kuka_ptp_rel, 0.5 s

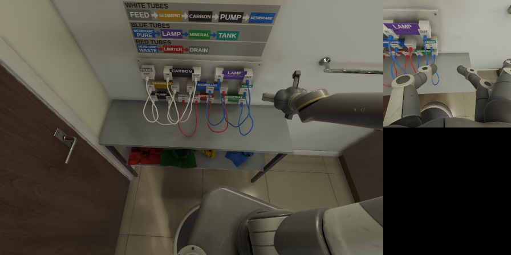R joints 64 31 68 136 45 -20 26, 610 30 1153, 68 18 -71, 26 -97 0, 48, tips 0 -36 176, 30 124 157, 0 35 178, -30 124 157. Torso joints 917. Base. Head 22 60. Camera 2 182 1770, 47 19 -86, 37 -93 0

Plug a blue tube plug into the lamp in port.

END
